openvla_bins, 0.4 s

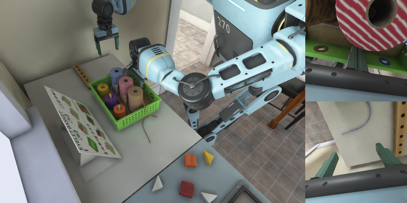R -235 -276 912, -7 67 74, -80 41 -44, 90. L -60 -77 841, -5 67 74, -59 -62 52, 0. Base. Camera 1327, 6 -66 -75

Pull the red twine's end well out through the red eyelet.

128 128 128 128 128 128 209 129 128 128 129 128 128 33 128 128 128
